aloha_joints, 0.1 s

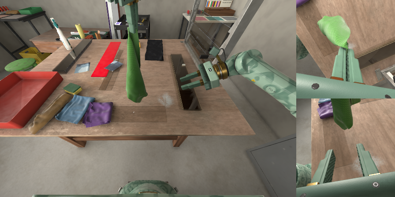R joints 68 56 -53 102 138 -73 -35, 524 -159 197, 9 84 -53, 100 -8 5, 40. L joints 142 9 -108 66 157 -111 144, 565 47 396, 21 1 -98, 80 -58 16, 2. Torso joints 249. Base. Head 0 50. Camera 182 0 499, 64 0 -77, 0 -100 0
[2.480, 0.150, -1.880, 1.150, 2.732, -1.933, 2.508, 0.02, 1.194, 0.978, -0.917, 1.780, 2.400, -1.266, -0.614, 0.36, 0.249, 0.000, 0.000, 0.000, 0.002, 0.873]

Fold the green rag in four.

[2.481, 0.150, -1.881, 1.150, 2.732, -1.933, 2.509, 0.00, 1.194, 0.978, -0.917, 1.780, 2.400, -1.266, -0.613, 0.36, 0.249, 0.000, 0.000, 0.000, 0.003, 0.873]
